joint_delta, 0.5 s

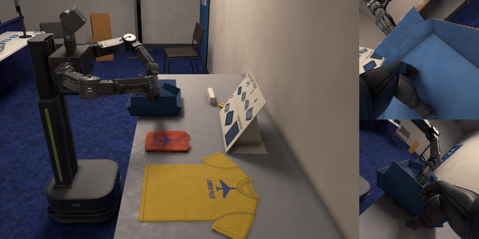R joints 102 58 -108 90 142 -62 -74, 505 -203 104, 0 18 -98, -1 98 18, 56, tips 13 5 104, 17 73 105, 3 73 105, -11 74 102, -22 74 92. L joints 99 38 -116 101 115 -33 -34, 493 55 13, 1 -3 -100, -18 98 -3, 81, tips 13 9 103, 18 -89 104, 3 -90 105, -10 -90 102, -23 -88 86. Torso joints 605. Base. Camera 628 -1746 808, 2 89 -46, 100 -2 1

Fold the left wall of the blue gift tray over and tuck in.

R519468476517514541521501t500500500i500500500m500503500r500500500l500501499 L498488492490497493506490t500496501i500500500m499504502r500501500l500500500 T497 B500500500
